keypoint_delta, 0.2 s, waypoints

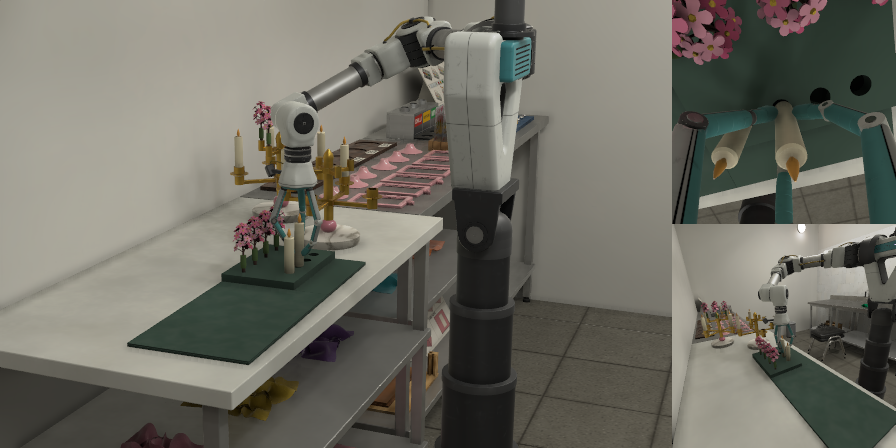R -83 664 2235, 0 100 0, 93 0 37, 17, tips 0 -13 199, 14 8 199, -14 8 200. Base. Camera 728, 0 26 97, 100 0 0

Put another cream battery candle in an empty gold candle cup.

R518468524513500506486500495t500508498i492495497m510493496 B500501500
